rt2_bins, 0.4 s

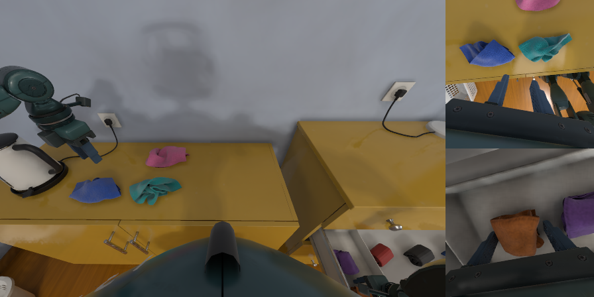R 132 -523 26, 1 -1 -100, 100 0 1, 85. L 418 393 479, 0 0 -100, -33 -94 0, 40. Base. Head 0 43. Camera 112 0 797, 73 0 -68, 0 -100 0

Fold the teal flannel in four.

0 128 128 164 128 128 128 57 128 128 128 128 128 128 161 128 128 128 128 128
